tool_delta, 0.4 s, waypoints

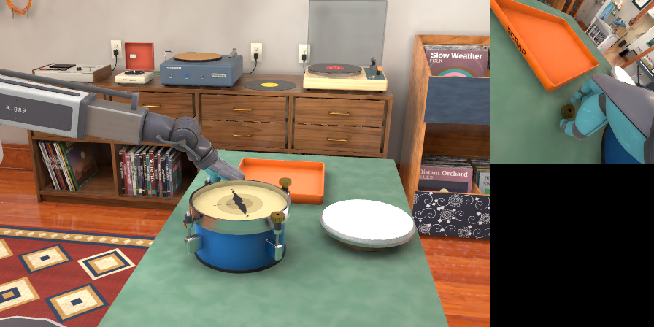R -43 574 1250, -1 100 1, 97 1 24, 20, tips 15 20 122, 15 75 123, 7 35 83, -8 31 78, -18 32 69. Base. Camera 592, 0 35 94, 100 0 0

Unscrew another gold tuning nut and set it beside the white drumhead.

R500501491500500500499t500500500i500499500m500501504r500500499l500500501 B500500500
